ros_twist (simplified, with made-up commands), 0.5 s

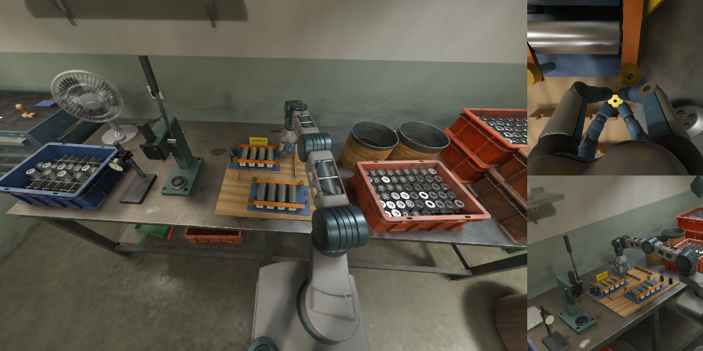R 761 94 866, 0 0 -100, 72 -70 0, 19, tips 0 -18 156, 19 0 156, 0 19 157, -19 0 157. Base. Head 4 50. Camera 17 169 1543, 63 5 -77, 8 -100 0

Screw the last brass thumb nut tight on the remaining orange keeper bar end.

twist: {linear: {x: -0.137, y: -0.023, z: 0.086}, angular: {x: -0.01, y: 0.00, z: 1.30}}
gripper: {position: 0.004}
thumb: {thumb_x: 0.000, thumb_y: 0.000, thumb_z: 0.000}
index: {index_x: 0.000, index_y: 0.000, index_z: 0.000}
middle: {middle_x: 0.000, middle_y: 0.000, middle_z: 0.000}
ring: {ring_x: 0.000, ring_y: 0.000, ring_z: 0.000}
cmd_vel: {linear: {x: 0.000, y: 0.000}, angular: {z: 0.000}}
head: {pan: 0.00, tilt: 0.00}
